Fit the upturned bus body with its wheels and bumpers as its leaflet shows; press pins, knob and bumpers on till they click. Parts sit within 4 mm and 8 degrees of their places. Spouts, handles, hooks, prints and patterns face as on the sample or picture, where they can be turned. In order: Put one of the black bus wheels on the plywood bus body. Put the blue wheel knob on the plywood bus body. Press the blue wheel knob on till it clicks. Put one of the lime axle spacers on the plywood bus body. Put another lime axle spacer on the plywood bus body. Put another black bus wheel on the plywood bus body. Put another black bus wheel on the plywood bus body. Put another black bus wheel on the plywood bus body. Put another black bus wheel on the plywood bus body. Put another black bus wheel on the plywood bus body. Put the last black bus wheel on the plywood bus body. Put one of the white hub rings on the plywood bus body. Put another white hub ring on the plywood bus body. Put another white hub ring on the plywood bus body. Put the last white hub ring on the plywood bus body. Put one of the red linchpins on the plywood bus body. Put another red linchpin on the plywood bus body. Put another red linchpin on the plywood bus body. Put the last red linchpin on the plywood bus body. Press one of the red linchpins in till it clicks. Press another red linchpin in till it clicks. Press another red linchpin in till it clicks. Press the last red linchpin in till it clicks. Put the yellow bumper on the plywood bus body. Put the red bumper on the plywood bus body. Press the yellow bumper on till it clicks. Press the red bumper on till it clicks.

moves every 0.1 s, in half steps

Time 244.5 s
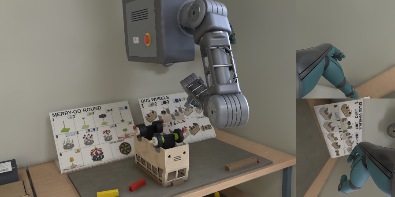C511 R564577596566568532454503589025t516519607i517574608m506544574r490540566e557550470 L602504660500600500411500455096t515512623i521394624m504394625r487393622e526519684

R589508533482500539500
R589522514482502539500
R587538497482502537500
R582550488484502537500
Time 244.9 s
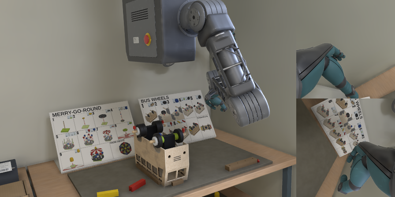C511 R581583599546586522455502589025t516519607i517574608m506544574r490540566e575551479 L603504660500600500411500455096t515512623i521394624m504394625r487393622e526519684

R575560480484502539500
R572564475482502539500
R569568472482502537500
R565572471484502537500
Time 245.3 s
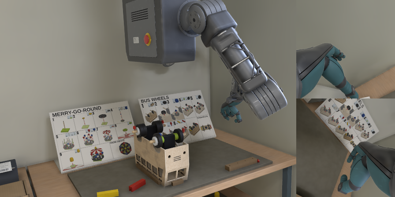C511 R595597593522597510455501589025t516519607i517574608m506544574r490540566e588545479 L602504660500600500411500455096t515512623i521394624m504394625r487393622e526519684

R564578467484502537500
R565582465482502537500
R565586465482502537500
R565588465482502537500
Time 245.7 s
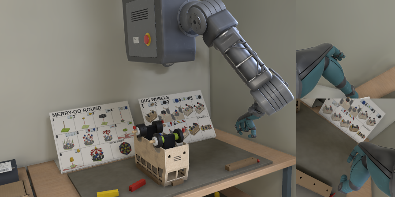C511 R608615585497600498456501590025t516519607i517574608m506544574r490540566e594543483 L602504660500600500411500455096t515512623i521394624m504394625r487393622e526519684

R563592464485502533500
R560594466486502530500
R546580474490502522500
R529558485492500515500
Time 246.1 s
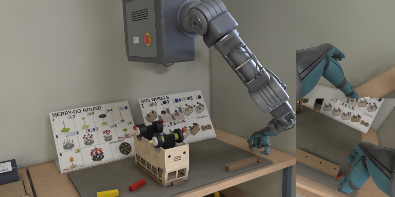C511 R618631579477597490457499590025t516519607i517574608m506544574r490540566e597545497 L603504660500600500411500455096t515512623i521394624m504394625r487393622e526519684

R513534491
R503514495498500501500
hold
hold
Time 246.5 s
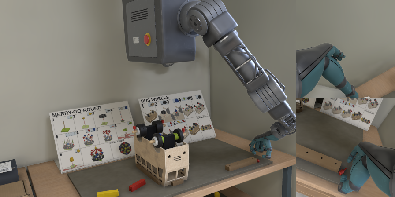C511 R619634578476596489457500590025t516519607i517574608m506544574r490540566e598546501 L602504660500600500411500455096t515512623i521394624m504394625r487393622e526519684

R488510499504500501500
R476520498510500502500
R472528497
R482524499504502501500
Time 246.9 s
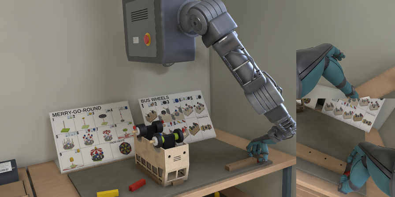C511 R614638578475596493457495590025t516519607i517574608m506544574r490540566e595547501 L602504660500600500411499455096t515512623i521394624m504394625r487393622e526519684

R494518500
R498512501
R500506506
R502502515
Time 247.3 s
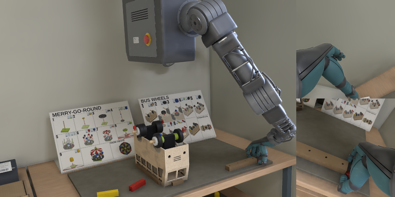C511 R614640579474596493458495590025t517519607i517574608m506544574r490540566e594548502 L603504660500600500411500455096t515512623i521394624m504394625r487393622e526519684

R504500517
R502500517
R498500514
R496500517
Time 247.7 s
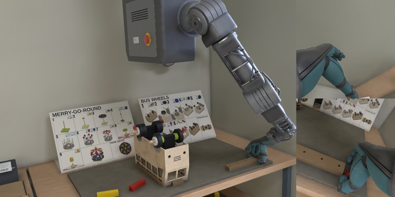C511 R614640581475596493458496590026t517518607i517574608m506544574r490540566e595548505 L603504660500600500411500455096t515512623i521394624m504394625r487393622e526519684

R489500526t499501499
R483502533
R480502538t498504498
R475502543t498506498
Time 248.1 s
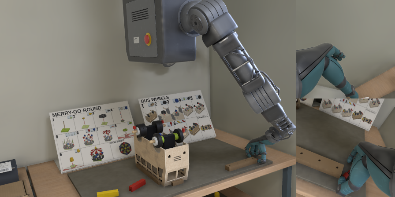C511 R614640583475597491458497590031t519513608i517574608m506544574r490540566e595548507 L603504659500600499411500455096t515512623i521394624m504394625r487393622e526519684

R475502541t497508497
Rt496511496
Rt496513495
Rt496514494
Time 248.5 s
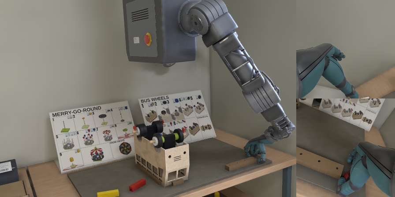C511 R614640584476597491457498590031t518513608i517574608m506544574r490540566e595548508 L603504659500600499411500455096t515512623i521394624m504394625r487393622e526519684

R478504531t497514493
Rt498514493
Rt498512493
hold
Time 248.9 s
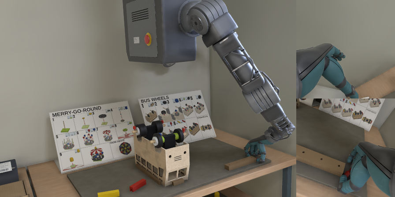C511 R614641584476597491457497590025t517519607i517574608m506544574r490540566e594548508 L603504659500600499411500455096t515512623i521394624m504394625r487393622e526519684

hold
Rt500508494
R481500526
R487498509t502507494
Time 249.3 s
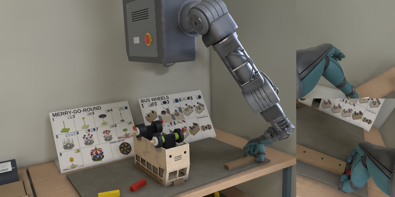C511 R614641585475597492457496590023t516521606i517574608m506544574r490540566e594548509 L603504660500600499411500455096t515512623i521394624m504394625r487393622e526519684

R496498491
R503498480t503504496
R508498477t503500498
R511498482t501496502
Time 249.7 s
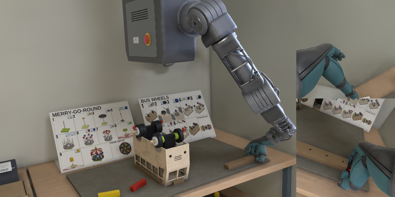C511 R615640581474596493458495590017t519527601i516575608m506544574r490540566e594548505 L602504660500600500411500454096t515512623i521394624m504394625r487393622e526519684

R508498492t499493504
R504498499t498493504
Rt498495503i500499499
hold
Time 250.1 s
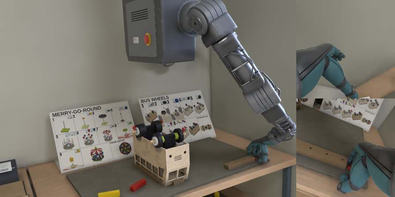C511 R615640581474596493458495590025t517519606i516574607m506544574r490540566e595548505 L602504660500600500411500455096t515512623i521394624m504394625r487393622e526519684

Rt499499501
R500500502
R500500506
R499502510
R501502513
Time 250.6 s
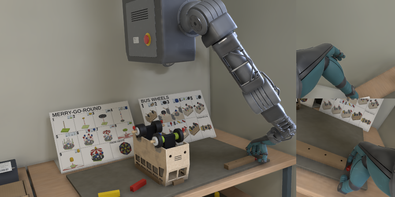C511 R615640582474596493458495590025t517519607i516574607m506544574r490540566e595548506 L602504660500600500411500455096t515512623i521394624m504394625r487393622e526519684

R501502511
R501500511
R499500512
R497500512
